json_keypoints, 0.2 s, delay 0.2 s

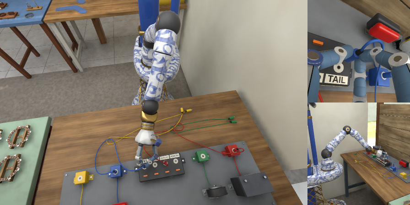R 750 -84 125, 86 -19 -46, -15 -98 13, 6, tips 0 -17 145, 6 6 142, -5 6 144. Base. Camera 836 -33 764, -52 2 -85, 7 100 -2
{"arm": {"points": [645.9, -61.1, 181.2, 751.5, -71.3, 123.8, 747.7, -97.0, 127.2], "thumb": [0.0, -17.1, 145.1], "index": [5.9, 6.1, 141.5], "middle": [-5.4, 5.7, 144.2]}, "base": [0.0, 0.0, 0.000]}

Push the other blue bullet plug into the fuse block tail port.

{"arm": {"points": [637.6, -64.4, 140.4, 745.2, -75.4, 86.3, 740.4, -104.2, 90.8], "thumb": [0.0, 4.3, 133.0], "index": [-13.1, -5.9, 126.5], "middle": [14.6, -14.3, 125.2]}, "base": [0.0, 0.1, 0.000]}
